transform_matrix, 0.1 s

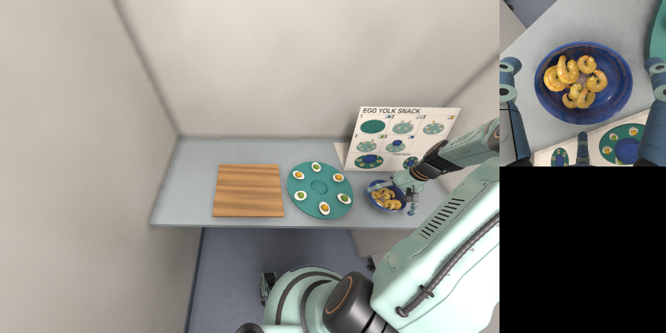R 354 -370 12, 1 -1 -100, 90 44 0, 142, tips 0 -93 140, 80 46 140, -80 46 140. Base. Head 0 54. Camera 42 210 642, 58 0 -81, 0 -100 0
matrix: -0.437 0.899 0.006 0.354 0.899 0.437 -0.005 -0.370 -0.008 0.003 -1.000 0.012; gripper: 0.142; thumb: 0.000 -0.093 0.140; index: 0.080 0.046 0.140; middle: -0.080 0.046 0.140
base: 0.000 0.000 0.000
head: 0.001 0.950

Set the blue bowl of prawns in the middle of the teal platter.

matrix: -0.437 0.899 0.009 0.354 0.899 0.437 -0.009 -0.370 -0.012 0.004 -1.000 -0.009; index: 0.081 0.047 0.140; middle: -0.081 0.047 0.140
head: -0.002 0.950
